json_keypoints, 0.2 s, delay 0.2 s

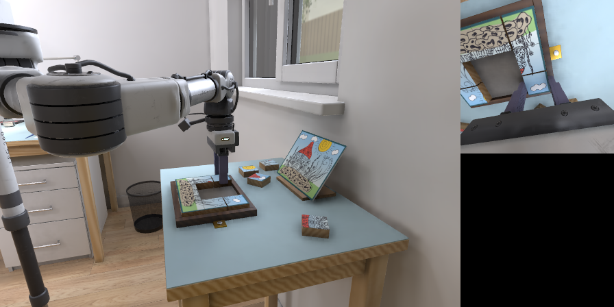R 664 -35 770, 0 -1 -100, 3 100 -1, 44. Base. Camera 504 -657 1013, 27 92 -28, 96 -29 -2
{"arm": {"points": [664.4, -34.6, 889.7, 663.5, -67.2, 769.9, 665.5, -3.5, 769.5]}, "base": [0.0, 0.0, 0.000]}

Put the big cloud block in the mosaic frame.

{"arm": {"points": [664.4, -34.7, 889.7, 663.5, -73.8, 769.6, 666.1, 4.9, 769.8]}}
